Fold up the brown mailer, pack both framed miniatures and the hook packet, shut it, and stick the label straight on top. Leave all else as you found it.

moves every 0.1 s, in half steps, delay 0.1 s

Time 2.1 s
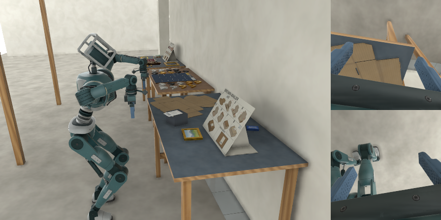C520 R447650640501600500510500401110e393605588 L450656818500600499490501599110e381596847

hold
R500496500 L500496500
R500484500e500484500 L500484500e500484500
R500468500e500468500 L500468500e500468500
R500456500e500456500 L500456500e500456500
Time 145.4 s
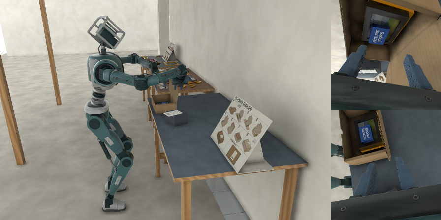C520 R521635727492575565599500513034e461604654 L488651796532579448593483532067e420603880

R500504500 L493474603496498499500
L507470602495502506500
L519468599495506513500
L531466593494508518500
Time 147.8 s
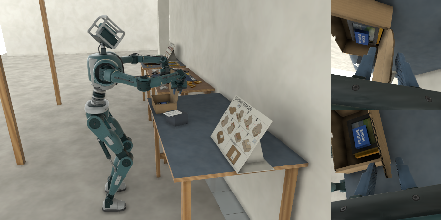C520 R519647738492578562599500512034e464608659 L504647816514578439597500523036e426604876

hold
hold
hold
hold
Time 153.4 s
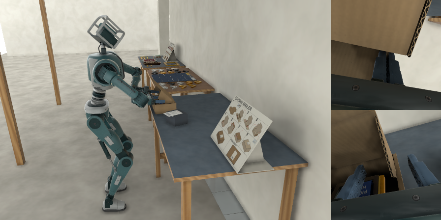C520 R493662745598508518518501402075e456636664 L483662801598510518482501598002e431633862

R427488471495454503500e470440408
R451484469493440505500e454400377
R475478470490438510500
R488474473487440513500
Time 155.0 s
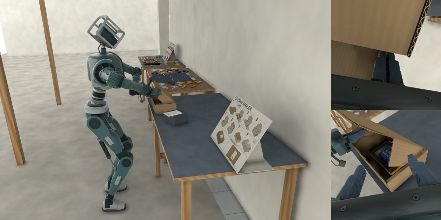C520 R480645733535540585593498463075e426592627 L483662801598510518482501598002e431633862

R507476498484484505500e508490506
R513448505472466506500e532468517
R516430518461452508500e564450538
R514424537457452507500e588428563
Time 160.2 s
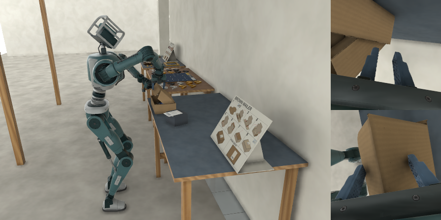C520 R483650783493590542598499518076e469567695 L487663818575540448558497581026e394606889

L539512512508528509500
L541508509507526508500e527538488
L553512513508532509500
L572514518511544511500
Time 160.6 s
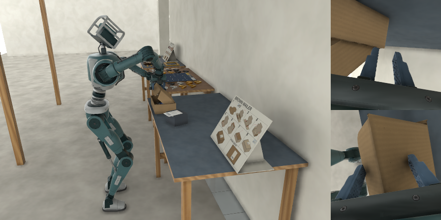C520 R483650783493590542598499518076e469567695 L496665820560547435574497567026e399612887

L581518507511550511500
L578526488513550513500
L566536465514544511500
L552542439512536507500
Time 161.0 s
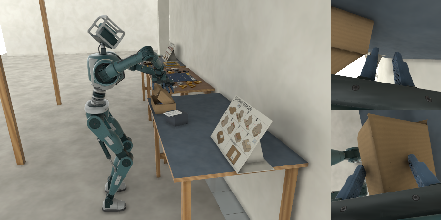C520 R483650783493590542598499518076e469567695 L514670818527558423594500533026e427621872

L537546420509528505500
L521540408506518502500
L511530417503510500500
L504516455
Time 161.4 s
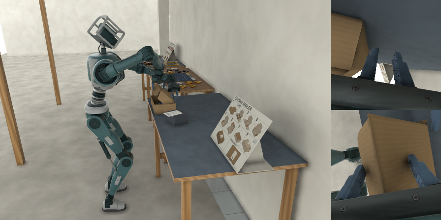C520 R483650783493590542598499518076e469567695 L519678800514561422598500518026e441625856

L503506487
hold
hold
L490500497
R504504498 L479500491
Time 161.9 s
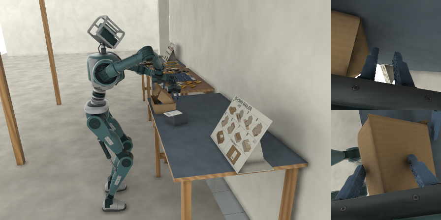C520 R483650783493590542598499518076e469567695 L520679799514562422598500518026e441625856

R512512494 L476502489
R523520493499500502500 L479500488
R525526494 L488500493
R518526499
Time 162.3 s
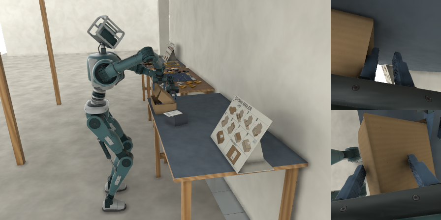C520 R485652782493591542598500518075e470569695 L515679797514562423598500518026e438625859

R508526499499500494500
R501526498501500488500
R497528498502500484500
R494526498502500484500
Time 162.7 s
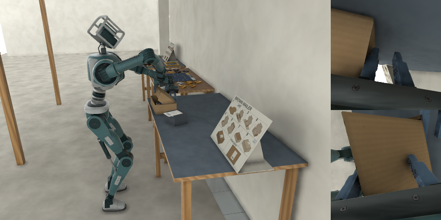C520 R487656782496591542598497518076e471570696 L515679797514562423598500518026e438625860

R492524497503500487500
R490522497501500488500
R488522496501500493500
R485522496499500494500
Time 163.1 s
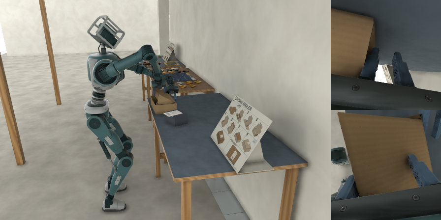C520 R486660782506589545597484517076e468565700 L515679797514562423598500518026e438625860

R484522495500500497500
R482522494e489486530
Re495496519
hold
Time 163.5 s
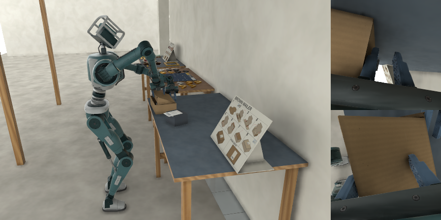C520 R484663781511588546596479517077e465559707 L514679796514562422598500518026e438625860

hold
hold
hold
R487512495495496509527
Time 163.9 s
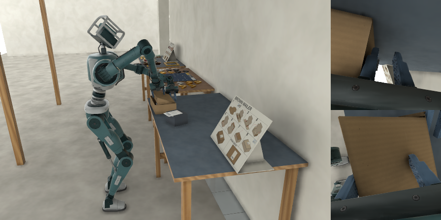C520 R484663781511588546596478518078e464558709 L514679796514562422598500518026e438625860

R480512490496492512500
R479510491498494516500e529546447
R481506492496498518500
R484506495494500521500
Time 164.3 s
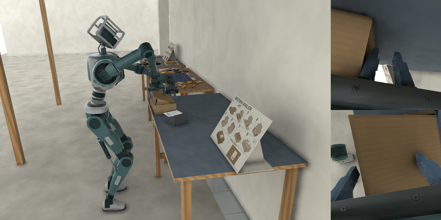C520 R480664780504589545596485522105e467563703 L514679796514562422598500518026e438625860

R484506495493500522500
R487508497496500522500
R491508498496500522500
R496508499494500521500
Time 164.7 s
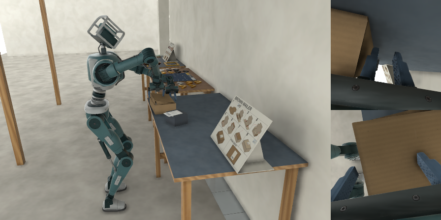C520 R479665779492590542598498522105e471570697 L515679796514562422598500518026e438625860

R496508499494500521500
R496510499495500519500
R496512499496500518500
R497512500497500513500
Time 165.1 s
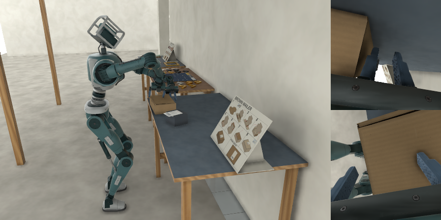C520 R479666779480590539597512521105e473579695 L515679796514562422598500518026e438625860

R497512500
R496512499
hold
hold
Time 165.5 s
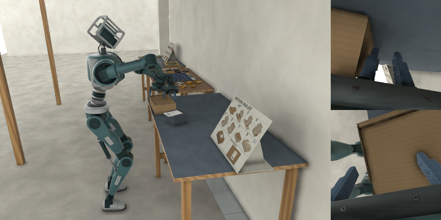C520 R479666779479590539597514521104e473580695 L514679796514562422598500518026e438625860

R497468490507494498500 L513470528
R501428476517486491500 L527438557
R511418447525482481500 L535422568
R516444418527480478500 L533432559
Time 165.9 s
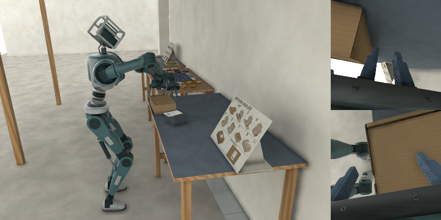C520 R479655773483587546595503530105e470575683 L519669806514561422598500518026e439620861

R521474402527482478500 L523462533
R523490396526482477500 L509486512
R522498398524484476500 L500500500
R523498396525484474500
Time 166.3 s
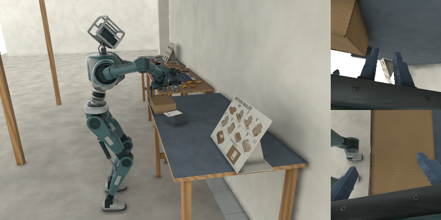C520 R484651751491579560589479540105e460582654 L522663810514561422598500518026e440617860

R523498396525484471500
R524498394526484470500
R524498394526484467500
R524498394526484464500
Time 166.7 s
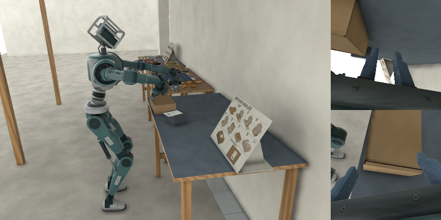C520 R488651729500568574576453544105e440594634 L522663810514561422598500518026e440617860

R524498394526484464500
R524500394524486463500
R525500393524488463500
R524498394524490463500
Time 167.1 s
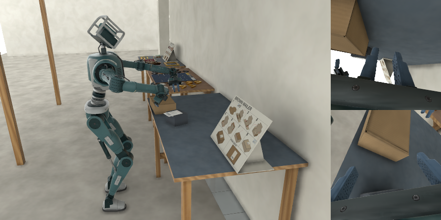C520 R493651705508552585556427540105e425600626 L522664810514561422598500518026e440617860

R524498394521490463500
R525500393520492462500
R525500393520492465500
R525506400521494463500
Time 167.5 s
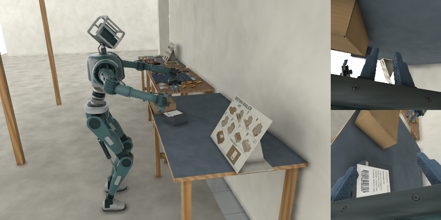C520 R498650682515536592532410530105e421602625 L522664810514561422598500518026e440617860

R524526430523496457500
R520546462523498454500e551526519
R513538487513498470500
R507514498504500488500
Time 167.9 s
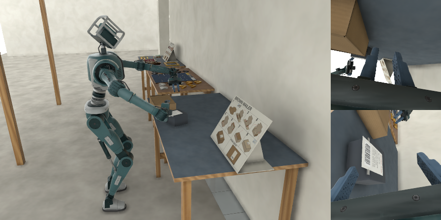C520 R501657672520518596506402517105e427605627 L522664810514562422598500518026e440617860

hold
hold
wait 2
L501500498
hold
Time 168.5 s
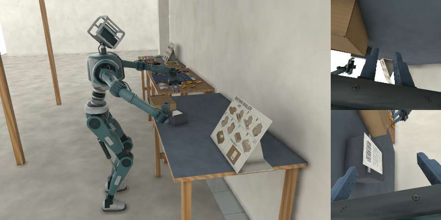C520 R502657672521517596504401517105e429606628 L522664810514561422598500518026e440617860

hold
hold
R492518504500498500460
R488538509500498500460
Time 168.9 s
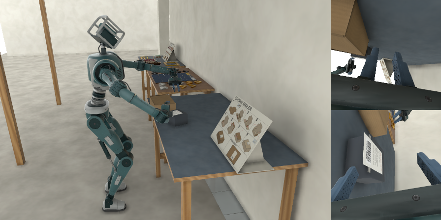C520 R502657672521517596504402517105e429606628 L522664810514561422598500518026e441617860

R486548512500498500460
R489544514500498500460
R495534526500500500460
R502522537500500500460
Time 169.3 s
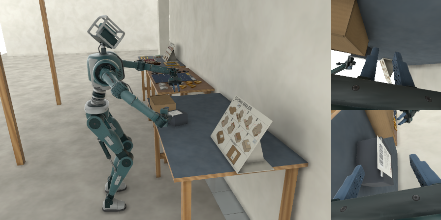C520 R499666674519517597503401517076e431609630 L522664810514561422598500518026e441617860

R504512536500500500465
R505506532
R505504526
R503504525
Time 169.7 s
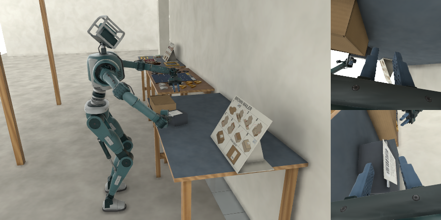C520 R500669682519517597503401517036e433611631 L522664810514561422598500518026e441617860

R503504515
hold
R500500500
hold
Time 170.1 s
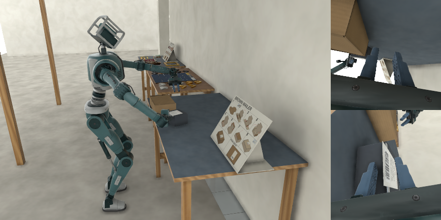C520 R501670685519517597503401517032e434611631 L522664810514561422598500518026e441617860

R500500500500500500468
R500500500
hold
hold
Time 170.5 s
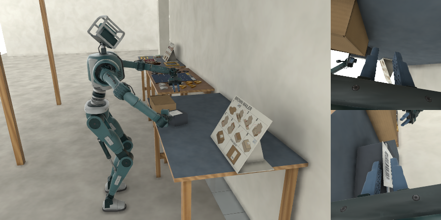C520 R501670685519517597503401517013e434611631 L522664810514561422598500518026e441617860

hold
hold
hold
hold
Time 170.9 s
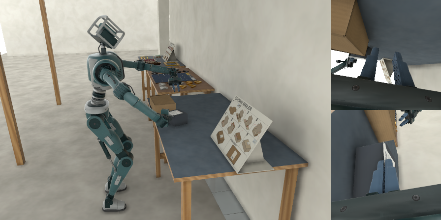C520 R501669685519516597504401515001e434611631 L522664810514561422598500518026e441617860

R495486496 L491496495517516485510
R491468493 L483490489535534471500
R486456492 L472482483543542465500
R486458492 L466480481541544466500
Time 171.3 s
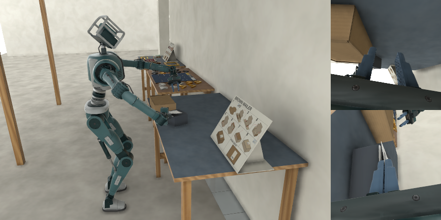C520 R499664684519517597504401517000e430608629 L519662808512574434598482497036e440612862

R486456492 L462478480541548471500
R482456491498500499500 L465478480540550475500
R460448496498504499500 L466480481540550478500
R439442513499508502500 L469482481539552480500
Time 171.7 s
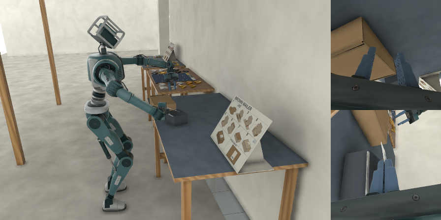C520 R494654683521518596503402518000e420603625 L511658804508589455585470456036e440604864

R445458554499508502500 L466480481538554484500
R467482591498508499500 L466480481537556488500
R483496613500508500500 L468480480536558493500e523458470
R486498616500510500500 L466480479536558496500
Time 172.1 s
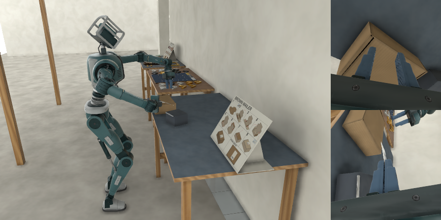C520 R486648699527519594505402518000e411600623 L504654799504598478556480419036e444596859

R484500615500510500500 L469480481534558499500
R487500614500512500500 L475486486532554502500
R489502611500512500500 L488492493522534502500
R489502605500510500500
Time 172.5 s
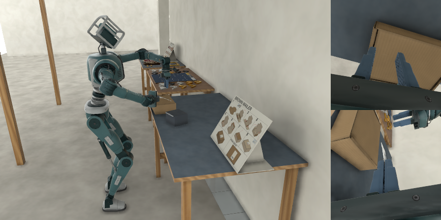C520 R483648723535518592506402517000e419603624 L498651796500600500523500403036e448590852

R489502575499506502500e545522517 L499500502
R493502545499504502500e529514512
R497502523
R498502519500502500500
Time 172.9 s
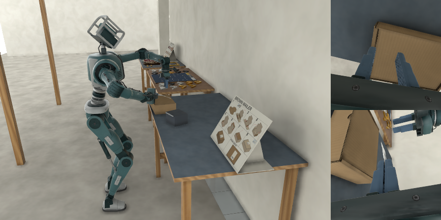C520 R482648735537519591507402518000e425606627 L498650796500600500522500403036e448590852

R498500519
R497500520500502500500 L500500500
R500500520501504498500
R497500520e505524507
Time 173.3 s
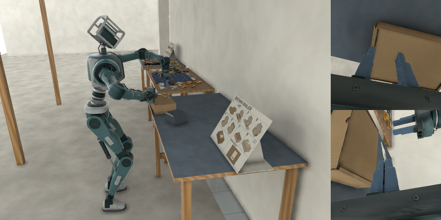C520 R482649739539519590507402518000e427610628 L498650796500600500523500403036e448590852

R497500523
R497500526
R497500523500502500500e481566508
R492498524500500500500e466584514
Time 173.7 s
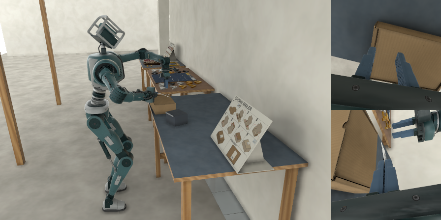C520 R481649744540519590507402517000e428616629 L498650796500600500523500403036e448590852

R493498528500502500500e460598525
R500498533501506498500e467598535
R503500532501508498500
R500500536
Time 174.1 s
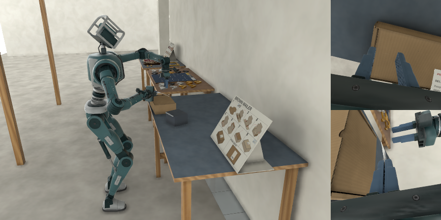C520 R480649751542518589508402517000e420639637 L498651796500600500523500403036e448590852

R498498539500504500500
R495508555501506498500
R492522578503512500500
R493522568503510500500
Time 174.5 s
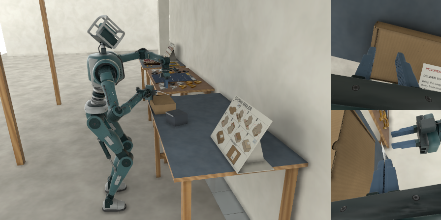C520 R479650761545518588508402516000e418651646 L498650796500600500523500403036e448590852

R496510535
hold
hold
R500502500
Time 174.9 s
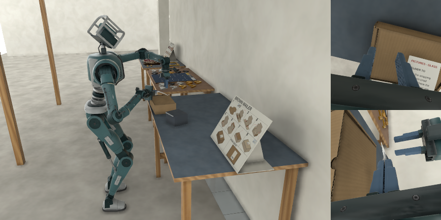C520 R479653767548517586508401515000e414662658 L498650796500600500523500403036e448590852

R507518501
R514536498 L501502496
R510544497 L503508470
R504542498 L504512442
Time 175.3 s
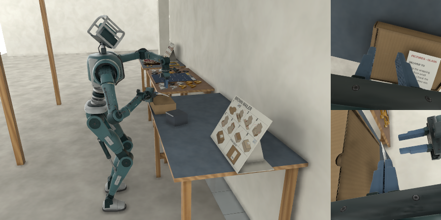C520 R480657767548517586508401515000e415662657 L498651796500600500523500403036e449590852

R501542498 L505514425
R500540500 L507516427
R499526502 L506526431
L504536440
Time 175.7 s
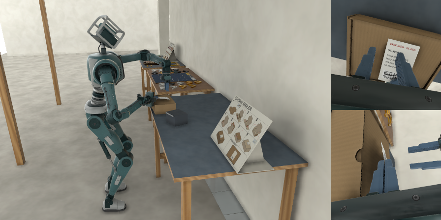C520 R480666767548517586508401515000e414661656 L500655779500600500523500403036e455593838

R500500500 L501550460
L498560480
L498550496
L498532499
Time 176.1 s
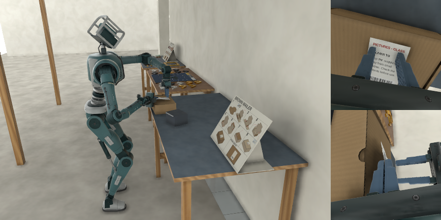C520 R480666767548517586508401515000e414661656 L499665773500600500523500403036e457597834

L500520500
L500518500
L500514500
hold
